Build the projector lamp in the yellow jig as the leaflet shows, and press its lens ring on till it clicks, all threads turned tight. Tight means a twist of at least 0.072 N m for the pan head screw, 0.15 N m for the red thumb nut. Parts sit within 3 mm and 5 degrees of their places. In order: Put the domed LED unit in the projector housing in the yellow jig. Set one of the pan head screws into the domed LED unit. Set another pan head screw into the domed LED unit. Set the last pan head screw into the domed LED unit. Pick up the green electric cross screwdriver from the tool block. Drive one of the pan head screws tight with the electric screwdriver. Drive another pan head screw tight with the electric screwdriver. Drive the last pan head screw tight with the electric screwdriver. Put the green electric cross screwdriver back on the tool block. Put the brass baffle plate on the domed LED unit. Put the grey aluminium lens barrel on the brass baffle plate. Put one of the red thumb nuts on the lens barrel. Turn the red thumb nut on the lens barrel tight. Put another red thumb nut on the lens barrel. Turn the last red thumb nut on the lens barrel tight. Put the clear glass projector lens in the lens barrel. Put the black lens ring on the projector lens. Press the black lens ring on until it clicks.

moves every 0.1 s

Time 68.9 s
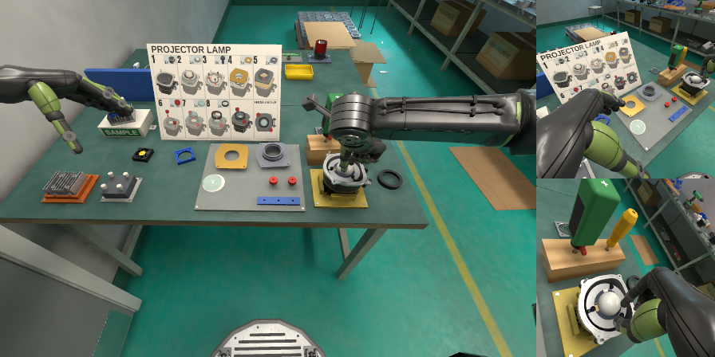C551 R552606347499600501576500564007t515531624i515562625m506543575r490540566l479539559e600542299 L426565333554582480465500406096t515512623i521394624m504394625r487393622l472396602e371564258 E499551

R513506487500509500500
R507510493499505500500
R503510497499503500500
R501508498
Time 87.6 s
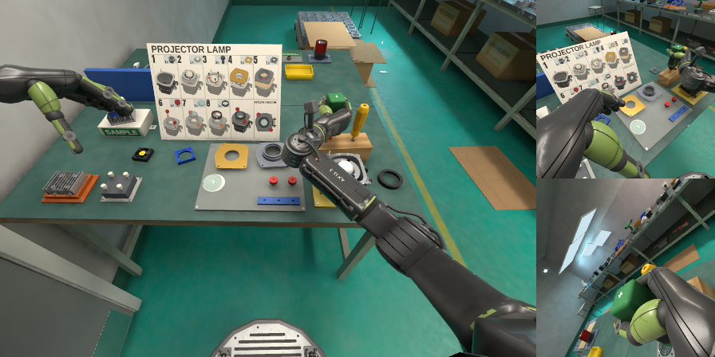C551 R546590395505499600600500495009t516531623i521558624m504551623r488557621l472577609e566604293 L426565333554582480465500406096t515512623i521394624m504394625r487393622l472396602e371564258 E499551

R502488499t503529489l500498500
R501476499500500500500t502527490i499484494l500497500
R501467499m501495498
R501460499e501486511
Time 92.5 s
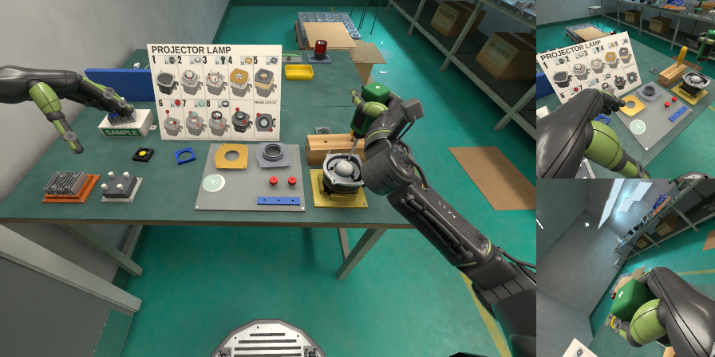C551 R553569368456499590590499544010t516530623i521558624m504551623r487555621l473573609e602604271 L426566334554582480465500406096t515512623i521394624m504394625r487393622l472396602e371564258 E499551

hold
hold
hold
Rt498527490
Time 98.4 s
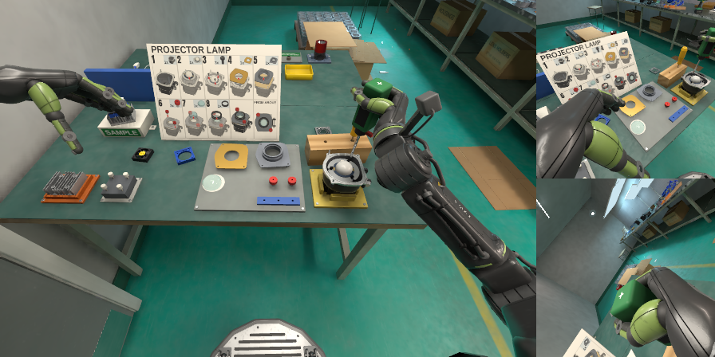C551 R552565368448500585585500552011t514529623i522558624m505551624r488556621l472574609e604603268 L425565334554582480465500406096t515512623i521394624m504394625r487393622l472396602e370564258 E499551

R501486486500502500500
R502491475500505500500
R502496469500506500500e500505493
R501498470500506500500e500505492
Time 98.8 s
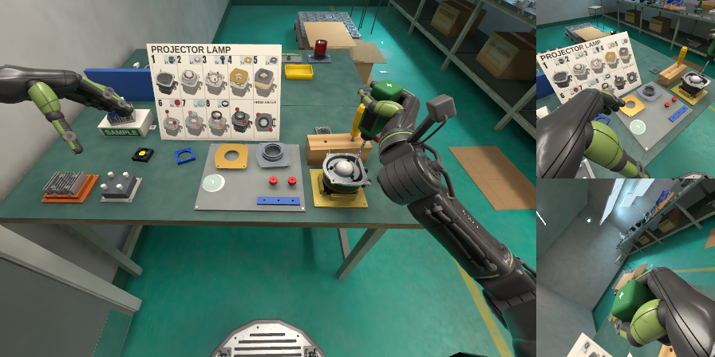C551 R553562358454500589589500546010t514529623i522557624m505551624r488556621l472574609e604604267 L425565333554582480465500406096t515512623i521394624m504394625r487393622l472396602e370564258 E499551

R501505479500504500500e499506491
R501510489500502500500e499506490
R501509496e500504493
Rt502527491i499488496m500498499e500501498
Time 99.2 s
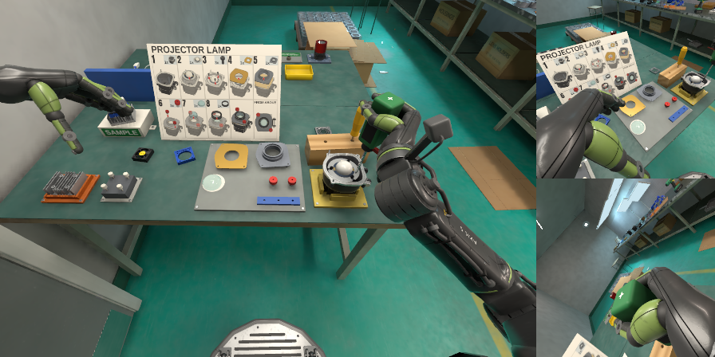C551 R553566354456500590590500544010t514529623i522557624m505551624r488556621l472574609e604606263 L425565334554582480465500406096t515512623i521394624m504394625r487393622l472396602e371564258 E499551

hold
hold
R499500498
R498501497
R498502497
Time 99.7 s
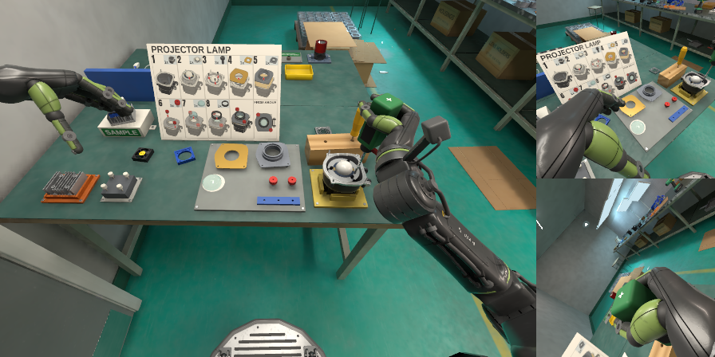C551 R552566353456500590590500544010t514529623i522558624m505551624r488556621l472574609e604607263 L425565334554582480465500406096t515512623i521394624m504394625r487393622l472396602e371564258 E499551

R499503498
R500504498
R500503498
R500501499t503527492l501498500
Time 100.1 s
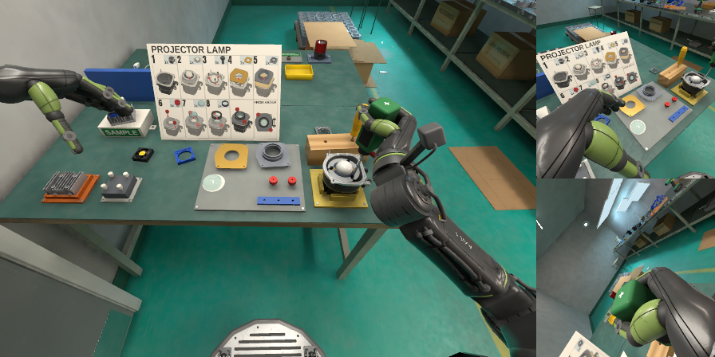C551 R552568353456499590590500544010t515530623i522558624m505551624r488556621l472574609e603608262 L425565334554582480465500406096t515512623i521394624m504394625r487393622l472396602e371564258 E499551

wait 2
R501500499
hold
R501501499
R501503499
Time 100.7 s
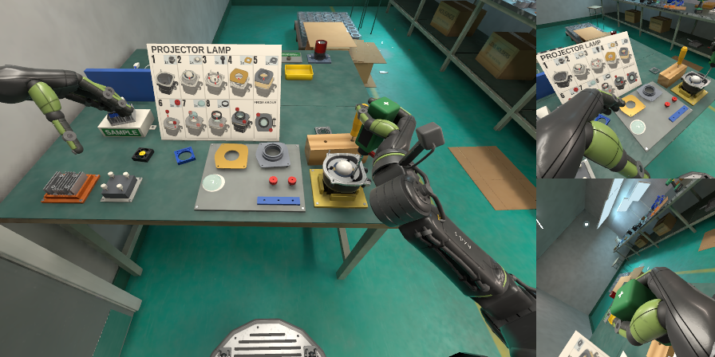C551 R551568353456500590590499544011t516530623i522558624m505551624r488556621l473573609e603608262 L425565334554582480465500406096t515512623i521394624m504394625r487393622l472396602e371564258 E499551

hold
R501504499
hold
hold
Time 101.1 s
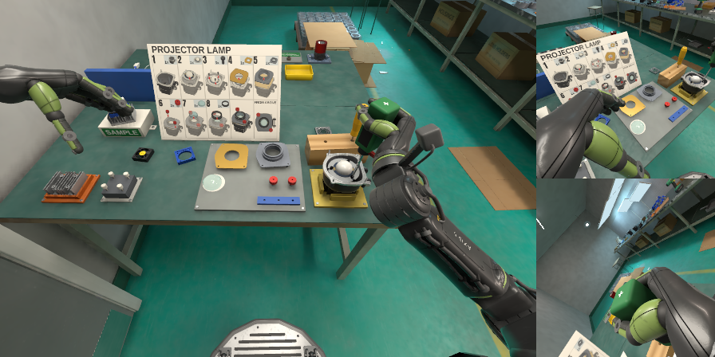C551 R552569353456499590590499544011t517530623i522559624m505551624r488556621l473573609e603608262 L426565334554582480465500406096t515512623i521394624m504394625r487393622l472396602e371564259 E499551

Rt500527490i498486495
hold
R501505499
Rt500525491r500495498
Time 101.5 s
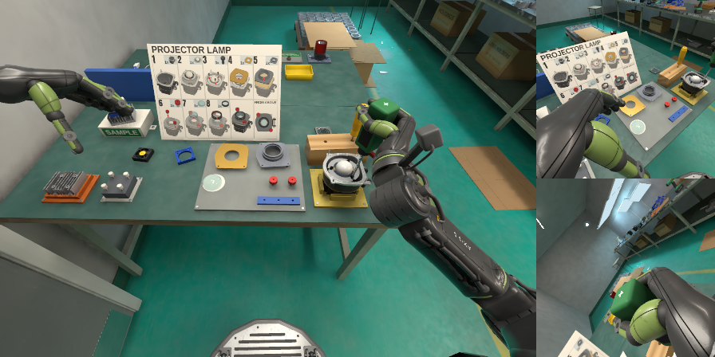C551 R552569353456500590590499544010t516530623i522559624m505551624r488556621l473573609e603608262 L425565334554582480465500406096t515512623i521394624m504394625r487393622l472396602e371564259 E499551

hold
hold
hold
hold
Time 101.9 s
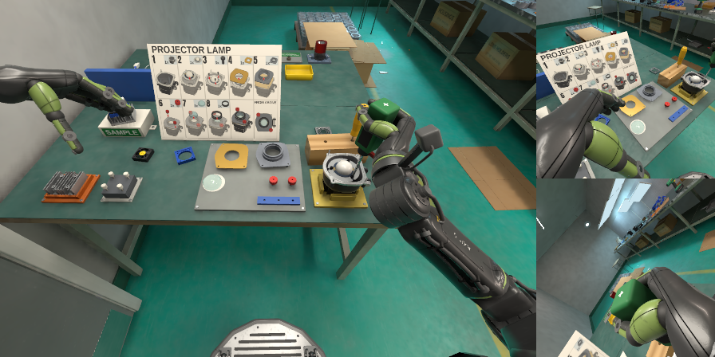C551 R551569353456499590590499544010t516530623i522559624m505551624r488556621l473573609e603608262 L425565334554582480465500406096t515512623i521394624m504394625r487393622l472396602e371564259 E499551

hold
hold
hold
hold
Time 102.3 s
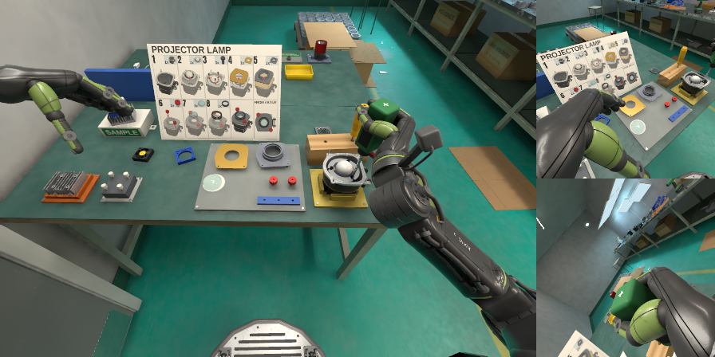C551 R551569353456500590590499544010t516530623i522559624m505551624r488556621l473573609e603608261 L425565334554582480465500406096t515512623i521394624m504394625r487393622l472396602e371564259 E499551

hold
hold
R502504500t499525492m500498500
hold
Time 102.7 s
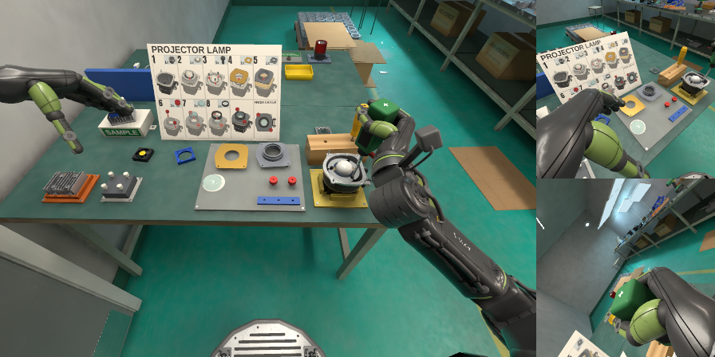C551 R552569353456499590590499544010t516530623i522559624m505552624r488556621l473573609e603608261 L425565334554582480465500406096t515512623i521394624m504394625r487393622l472396602e371564259 E499551

R501505499499501501500
hold
hold
Rt499526491m500497498
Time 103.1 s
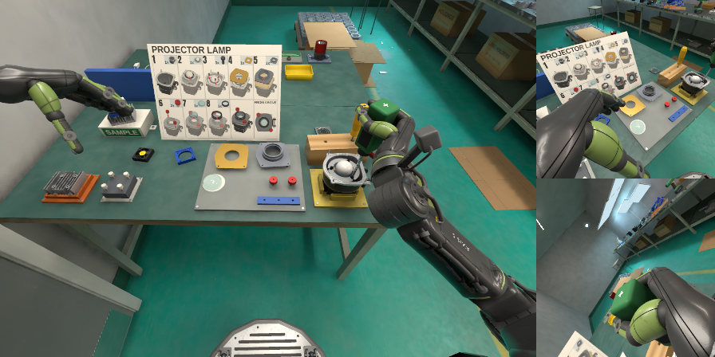C551 R552569353457499590590499543011t516530623i522558624m505552625r488556621l473573609e603608262 L426565334554582480465500406096t515512623i521394624m504394625r487393622l472396602e371564259 E499551

hold
hold
hold
hold
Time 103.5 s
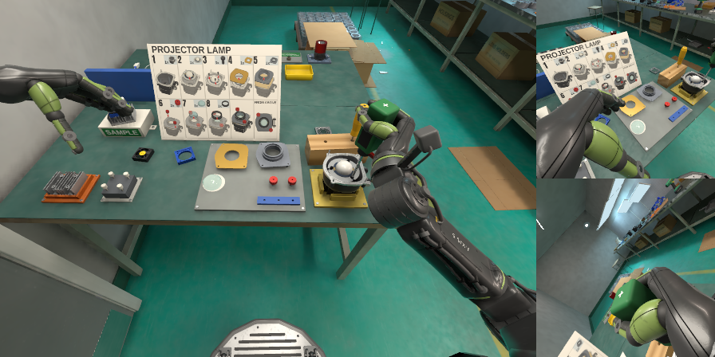C551 R552569353457499590590499543010t516530623i522558624m505551624r488556621l473573609e603608261 L426565334554582480465500406096t515512623i521394624m504394625r487393622l472396602e371564259 E499551

hold
hold
hold
hold
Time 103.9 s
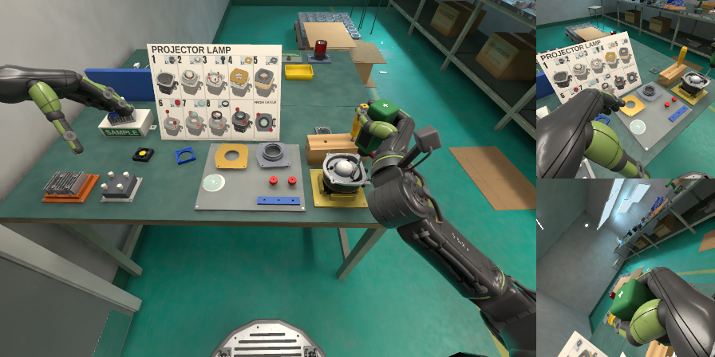C551 R552569353457499590590499543010t516530623i522558624m505551624r488556621l473573609e603608261 L425565334554582480465500406096t515512623i521394624m504394625r487393622l472396602e371564259 E499551

R501505500
hold
hold
hold
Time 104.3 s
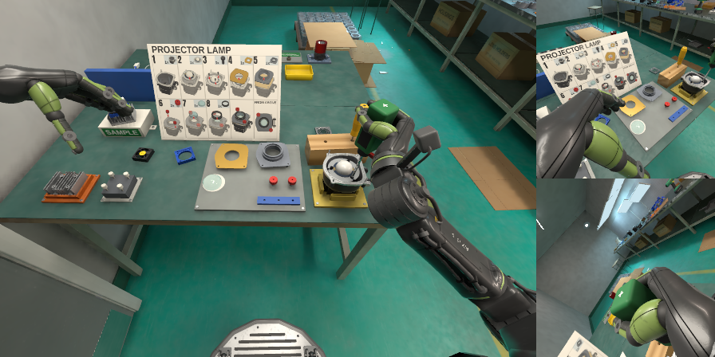C551 R552569353456499590590499544010t516530623i522558624m505551624r488556621l473573609e603608261 L426565334554582480465500406096t515512623i521394624m504394625r487393622l472396602e371564259 E499551

hold
hold
hold
R502505499
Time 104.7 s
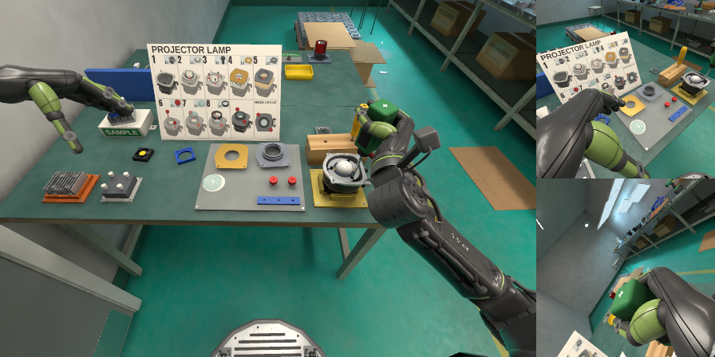C551 R551570353456500590590499544010t516530623i522558624m505551624r488556621l473573609e603608261 L425565334554582480465500406096t515512623i521394624m504394625r487393622l472396602e371564259 E499551

hold
hold
hold
hold
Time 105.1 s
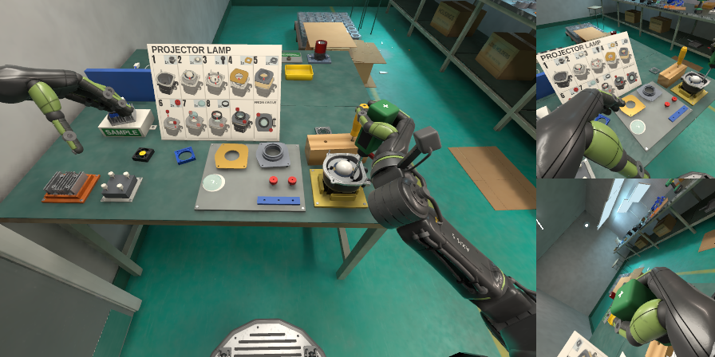C551 R552570353456499590590499544010t516530623i522558624m505551624r488556621l473573609e603608261 L426565334554582480465500406096t515512623i521394624m504394625r487393622l472396602e371564259 E499551

hold
hold
hold
hold
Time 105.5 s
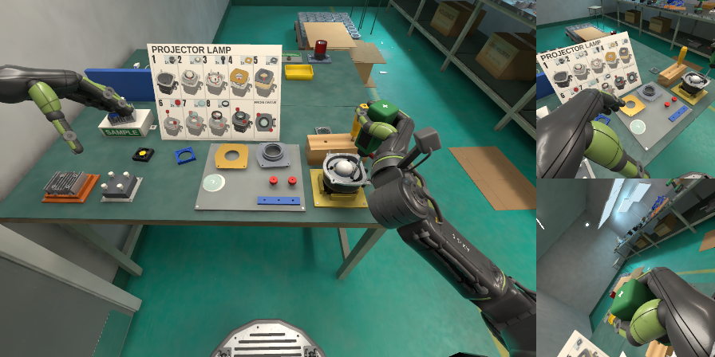C551 R551570353456499590590499544010t516530623i522558624m505551624r488556621l473573609e603608261 L426565334554582480465500406096t515512623i521394624m504394625r487393622l472396602e371564259 E499551

hold
hold
hold
hold
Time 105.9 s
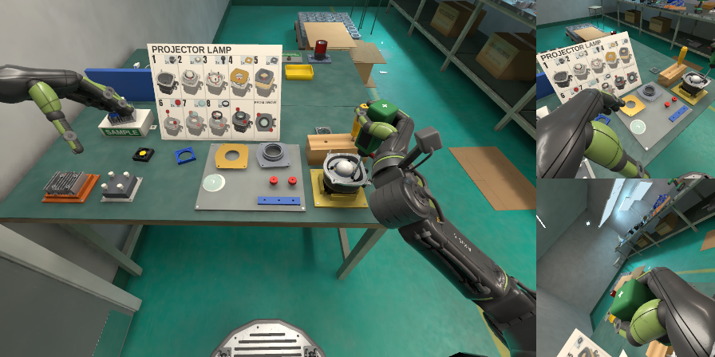C551 R551570353455500589589498545010t516530623i522558624m505551624r488556621l473573609e604608261 L426565334554582480465500406096t515512623i521394624m504394625r487393622l472396602e371564259 E499551

hold
hold
hold
hold
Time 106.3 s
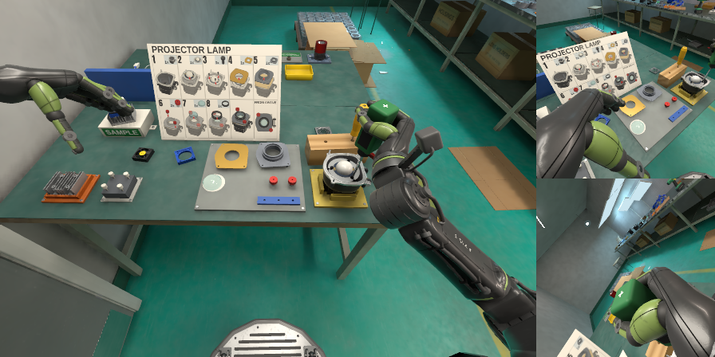C551 R552570353455499589589499545010t516530623i522558624m505551624r488556621l473573609e604608261 L426565334554582480465500406096t515512623i521394624m504394625r487393622l472396602e371564259 E499551

hold
hold
hold
hold
hold
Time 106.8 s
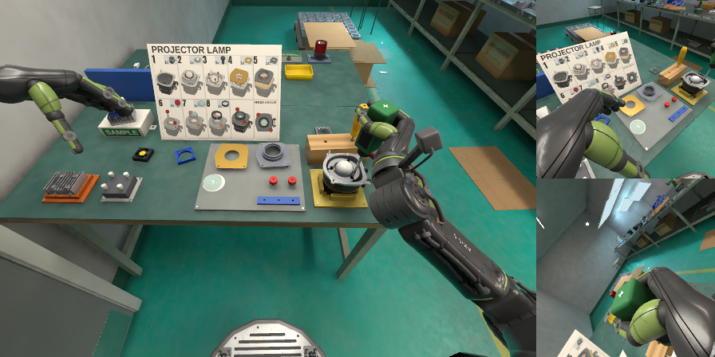C551 R552570353455499590590499545010t516530623i522558624m505551624r488556621l473573609e604608261 L425565334554582480465500406096t515512623i521394624m504394625r487393622l472396602e371564259 E499551

hold
R501502500
R501500500e502498503
R501499499499499501500e504496500
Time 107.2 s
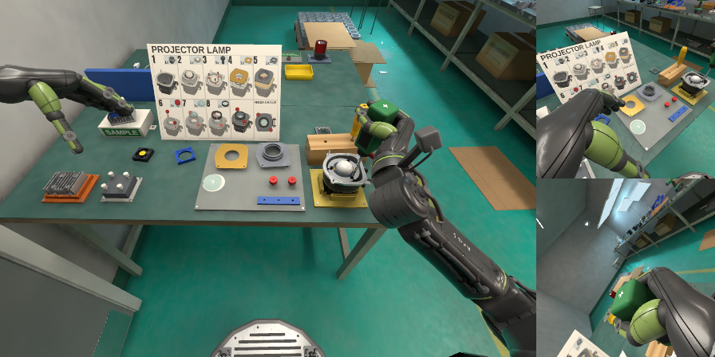C551 R551570353456500590590499544010t515530623i522558624m505551624r488556621l473573609e604608261 L425565334554582480465500406096t515512623i521394624m504394625r487393622l472396602e371564259 E499551

R501498499500497500500e506496497
R501498498500496500500e508495495
R501498497500495500500e509494495
R501497497500495500500e509494496
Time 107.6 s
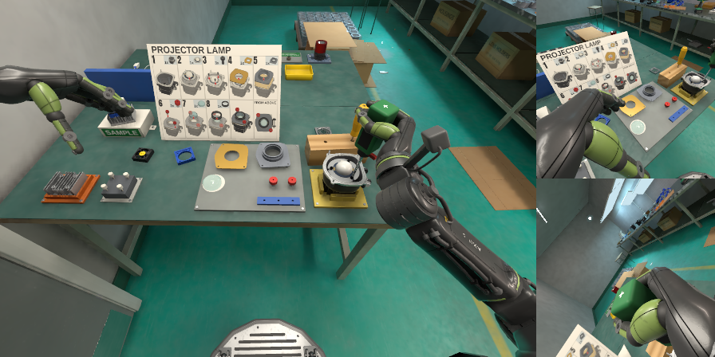C551 R551570353450500587587499550010t515530623i522558624m505551624r487556621l473573609e607605259 L425566334554582480465500406096t515512623i521394624m504394625r487393622l472396602e371564258 E499551

R501496498500496500500e507494498
R501495499e504495501
R500493499e502496504
R500488499e500496508
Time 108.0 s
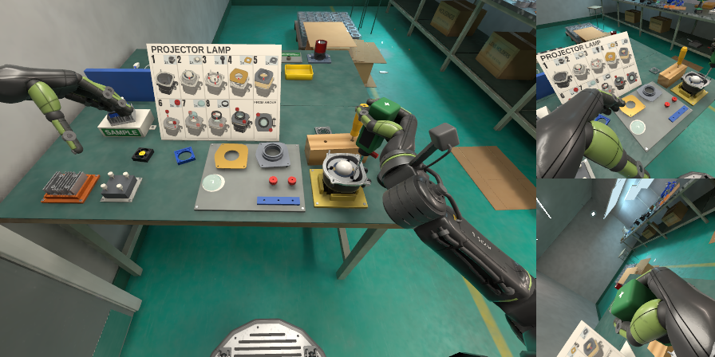C551 R551568353447500585585500553010t515530623i521558624m505551624r487556621l473573609e609604259 L425565334554582480465500406096t515512623i521394624m504394625r487393622l472396602e370564258 E499551

R498483500499501500500e497497514
R490486506499503500500e484504523
R481491511500505500500e470511530
R475495515500506500500e462513532
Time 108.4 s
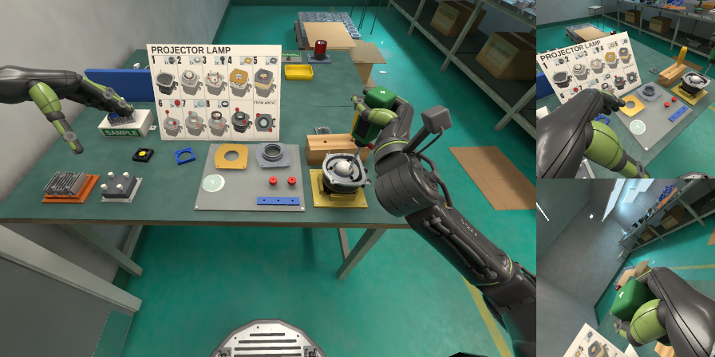C551 R547563356451500587587500549010t515530623i521558624m505551624r487556621l473573609e602605268 L425566334554582480465500406096t515512623i521394624m504394625r487393622l472396602e370564258 E499551

R475498514500506500500e463511528
R482505509500504500500e475509514
R491510503500502500500e488507502
R498508500500501500500
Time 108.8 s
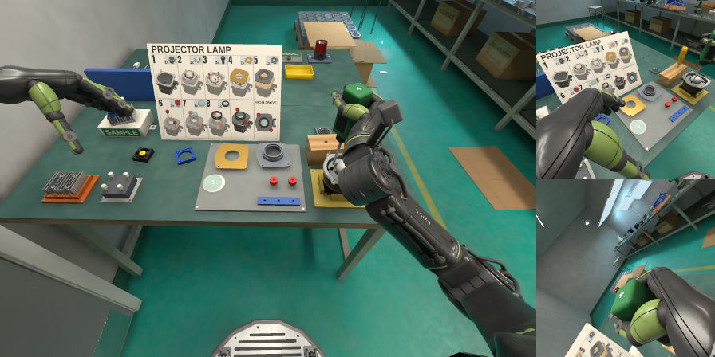C551 R539565360456500590590500544010t515530623i521558624m505551624r487556621l473573609e592609274 L426566333554582480465500406096t515512623i521394624m504394625r487393622l472396602e371564258 E499551

hold
R502499499
hold
hold
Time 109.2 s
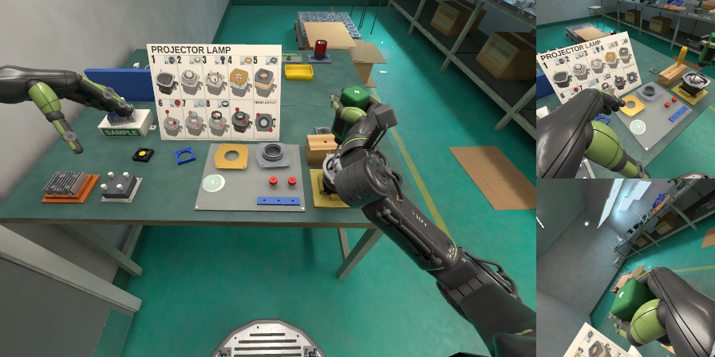C551 R539567360456500590590500544010t515530623i521558624m505551624r487556621l473573609e591610274 L425566334554582480465500406096t515512623i521394624m504394625r487393622l472396602e371564258 E499551

R502499500
R503501500
R503502500
R502502500
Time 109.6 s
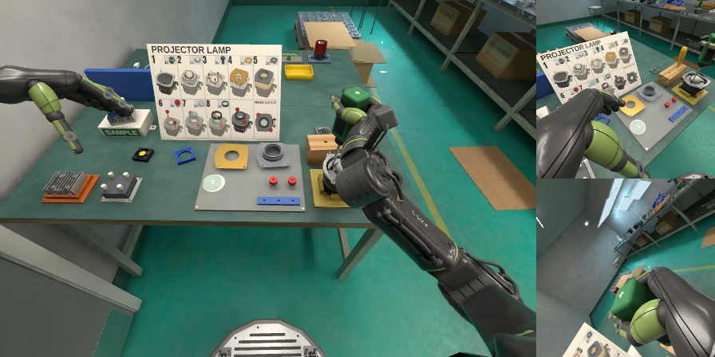C551 R539567361456500590590500544010t515530623i521558624m505551624r487556621l473573609e591610274 L426566334554582480465500406096t515512623i521394624m504394625r487393622l472396602e371564258 E499551

R501503500
R501503499
hold
hold
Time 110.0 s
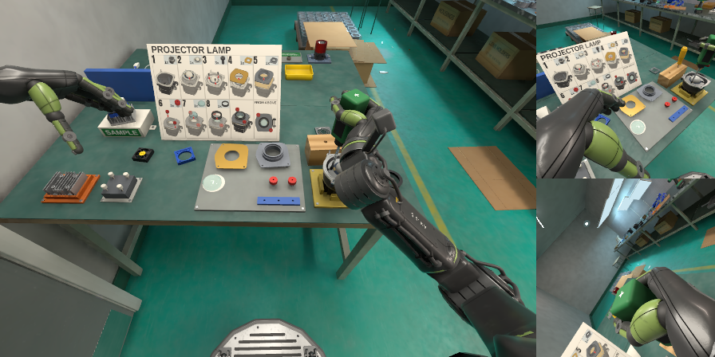C551 R540569361456499590590500544010t515530623i521558624m505551624r487556621l473573609e592610273 L426566334554582480465500406096t515512623i521394624m504394625r487393622l472396602e371564258 E499551

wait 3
R501500499
hold
hold
R501502499t501526491i499487496m500498500r501495498
R501503499
R501504499
R501505499
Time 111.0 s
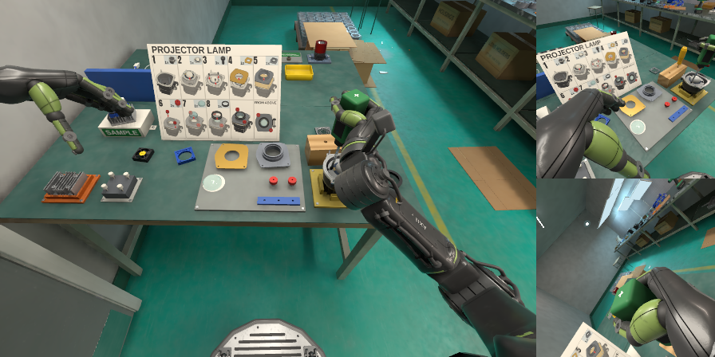C551 R540569361456499590590499544010t516530623i522559625m505552625r488556620l473573609e592611273 L426566334554582480465500406096t515512623i521394624m504394625r487393622l472396602e371564258 E499551

hold
R501505500
R501505500
hold
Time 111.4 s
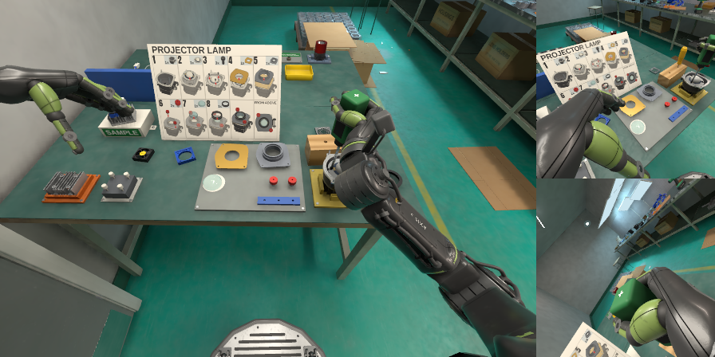C551 R540569361456499590590499544010t516530623i522559625m505552625r488556620l473573609e592611273 L426566334554582480465500406096t515512623i521394624m504394625r487393622l472396602e371564259 E499551

hold
hold
R501505499
hold
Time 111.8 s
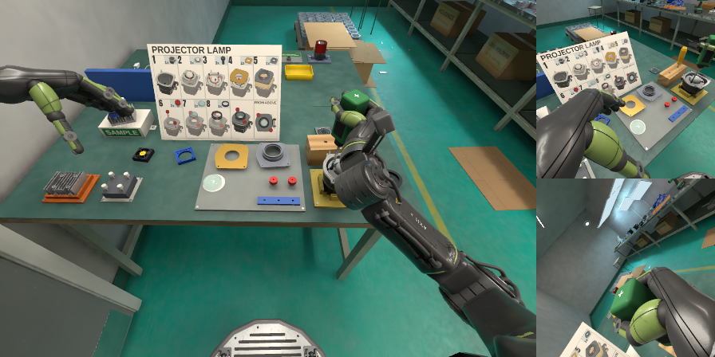C551 R540569361456500590590499544010t516530623i522559625m505552625r488556620l473573609e592611273 L426566334554582480465500406096t515512623i521394624m504394625r487393622l472396602e371564259 E499551

hold
hold
Rt499526491m500497498r500496499
hold
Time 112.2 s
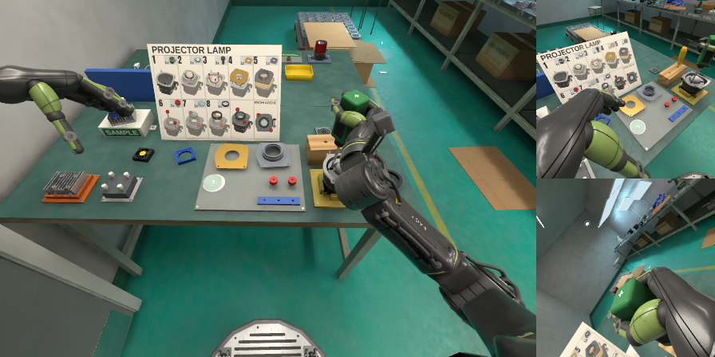C551 R540569361456500590590499544010t516530623i522559625m505552625r488556621l473573609e592611272 L426566334554582480465500406096t515512623i521394624m504394625r487393622l472396602e371564259 E499551

R501505500
hold
hold
hold
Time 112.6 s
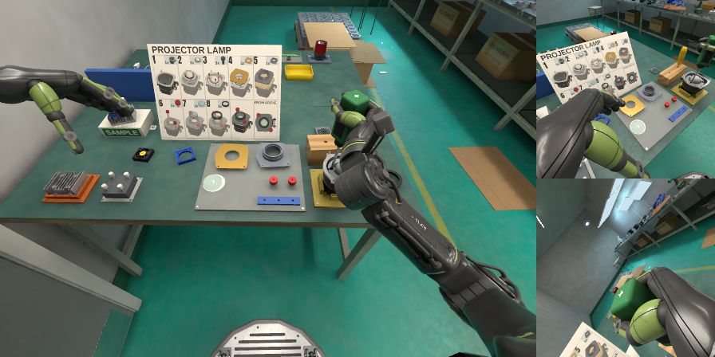C551 R540569361456500590590499544010t516530623i522559625m505551624r488556621l473573609e592611272 L426566334554582480465500406096t515512623i521394624m504394625r487393622l472396602e371564259 E499551

hold
hold
R501505499
hold
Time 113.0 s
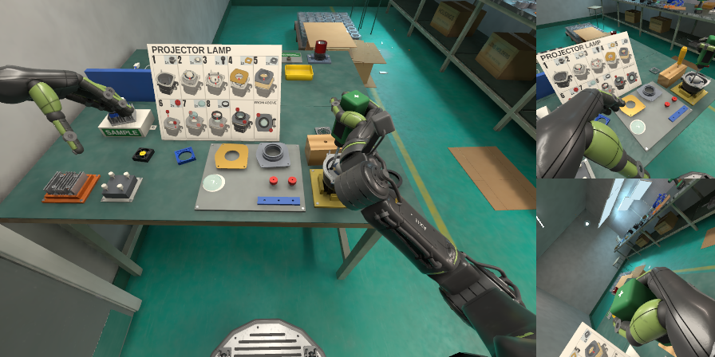C551 R540570361456500590590499544010t516530623i522559625m505551624r488556621l473573609e592611272 L426566334554582480465500406096t515512623i521394624m504394625r487393622l472396602e371564259 E499551

hold
hold
hold
hold
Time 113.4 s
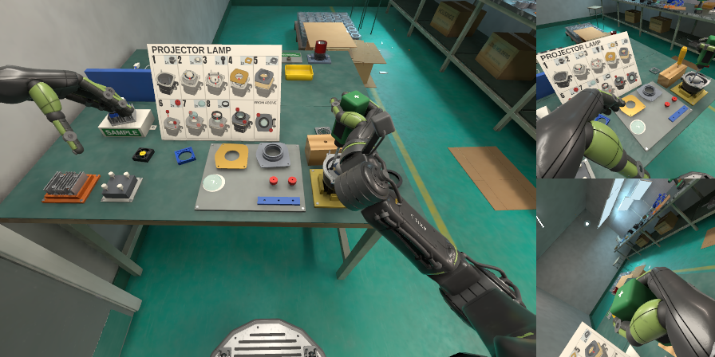C551 R540570361456500590590499544010t516530623i522559625m505551624r488556621l473573609e592611272 L426566334554582480465500406096t515512623i521394624m504394625r487393622l472396602e371564259 E499551

hold
hold
hold
R501505499
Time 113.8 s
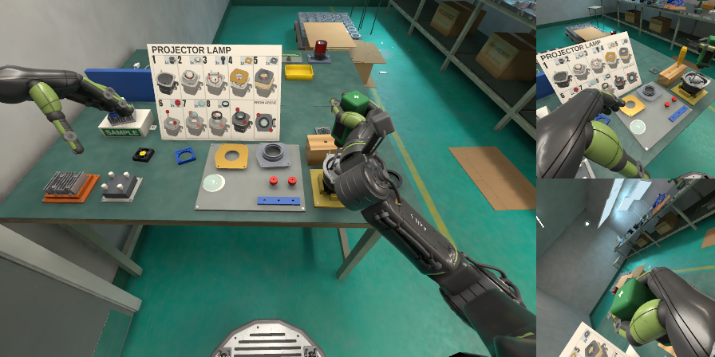C551 R540570361456500590590499544010t516530623i522559625m505551624r488556621l473573609e592611272 L426566334554582480465500406096t515512623i521394624m504394625r487393622l472396602e371564259 E499551

Rt498526491r501495498
hold
hold
hold
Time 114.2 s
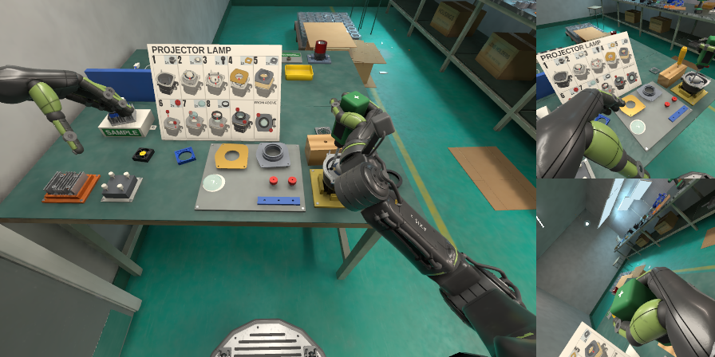C551 R540570361456499590590499544010t516530623i522559625m505551624r488556621l473573609e592611272 L426566334554582480465500406096t515512623i521394624m504394625r487393622l472396602e371564259 E499551

R501505500
hold
hold
hold
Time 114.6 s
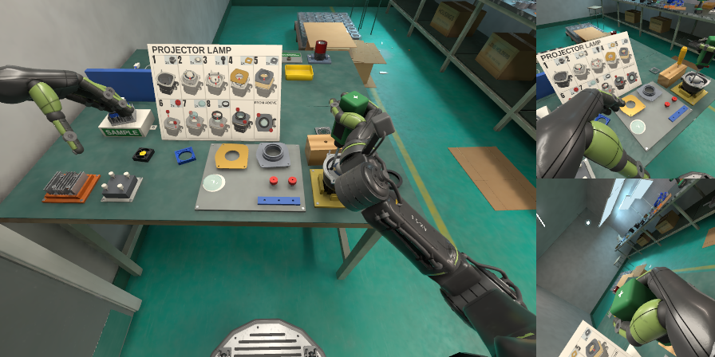C551 R539570361455500589589499545010t516530623i522559625m505551624r488556621l473573609e592611272 L426566334554582480465500406096t515512623i521394624m504394625r487393622l472396602e371564259 E499551

hold
hold
hold
hold
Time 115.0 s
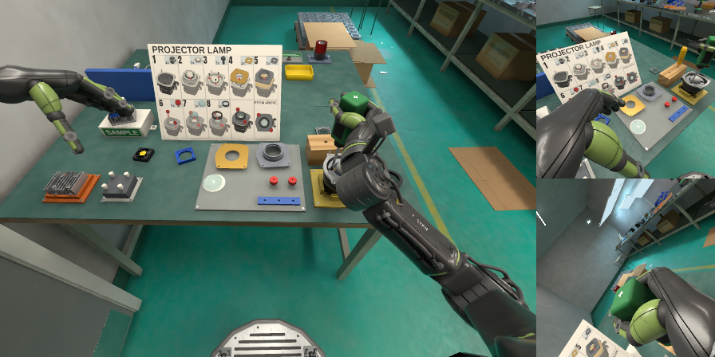C551 R540570361455500589589499545010t516530623i522559625m505551624r488556621l473573609e593611272 L426566334554582480465500406096t515512623i521394624m504394625r487393622l472396602e371564259 E499551

hold
hold
hold
hold
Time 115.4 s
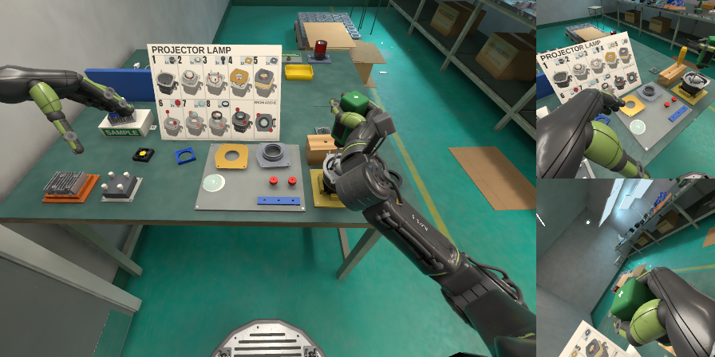C551 R540570361455499589589499545010t516530623i522559625m505551624r488556621l473573609e592611272 L426566334554582480465500406096t515512623i521394624m504394625r487393622l472396602e371564259 E499551

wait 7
R501503499
R501501499
R501500499499499500500
R501500499500497500500e507496499
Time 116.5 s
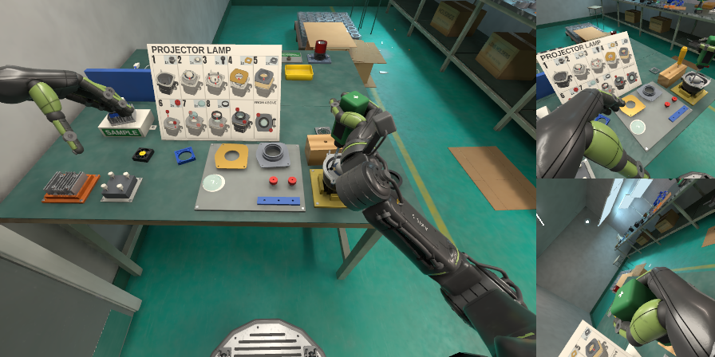C551 R539570361454500589589500546010t515530623i522559625m505551624r488556621l473573609e593610272 L426566334554582480465500406096t515512623i521394624m504394625r487393622l472396602e371564258 E499551

R501499499500496500500e509495498
R501499498500496500500e509496497
R501499498500496500500e508496497
R501498498500496500500e507496498
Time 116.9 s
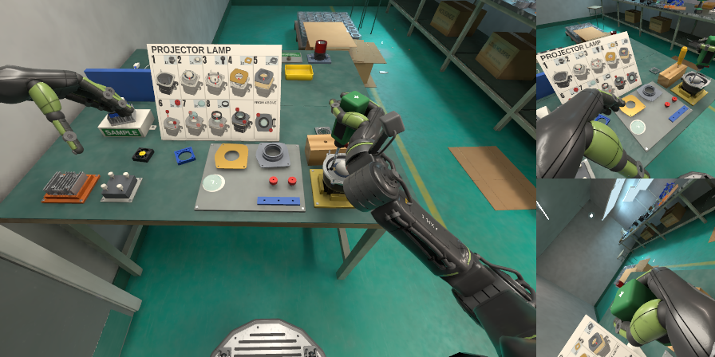C551 R539570361449500586586500551010t515530623i522559625m505551624r488556621l473573609e596609271 L426566334554582480465500406096t515512623i521394624m504394625r487393622l472396602e371564258 E499551

R501496499e504497500
R501493499e501497503
R501487499e500496507
R501483500e498495511
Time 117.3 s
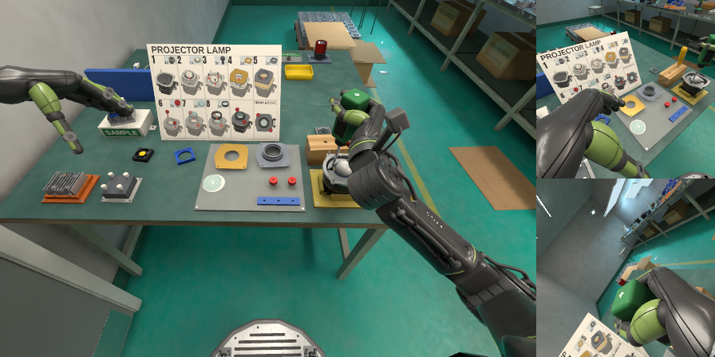C551 R539568361447500585585500553010t515530623i522559625m505551624r488556621l473573609e597607271 L425566334554582480465500406096t515512623i521394624m504394625r487393622l472396602e371564258 E499551

R502482508500505500500e488496518
R503483518500511500500e477497526
R503489529500517500500e466498531
R504496536500520500500t501526491m500498500r500496499l500499500e460498531
